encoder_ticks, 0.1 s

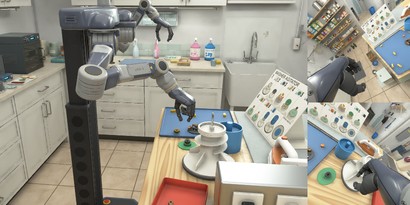R joints 80 74 -104 124 37 -67 60, 420 -266 173, 0 0 -100, 99 -12 0, 7, tips 15 31 124, 15 63 125, 6 43 74, -10 40 66, -21 39 59. L joints 104 74 -35 116 94 -110 5, 281 421 406, 0 0 -100, -100 0 0, 40, tips 15 -19 124, 21 -74 125, 4 -75 125, -12 -75 122, -27 -77 109. Torso joints 745. Base. Camera 406 -1359 635, -10 94 -34, 99 10 0
2956,2886,861,3457,2468,1287,2736,7,15,31,124,15,63,125,6,43,74,-10,40,66,-21,39,59,3227,2886,1654,3371,3117,802,2110,40,15,-19,124,21,-74,125,4,-75,125,-12,-75,122,-27,-77,109,745,0,0,2048

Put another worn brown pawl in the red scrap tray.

2801,2787,827,3430,2330,1170,2881,7,15,31,124,15,63,125,6,44,74,-10,40,66,-21,40,59,3228,2883,1653,3372,3115,803,2108,40,15,-19,124,21,-73,125,4,-75,125,-12,-75,122,-27,-78,109,746,0,0,2048
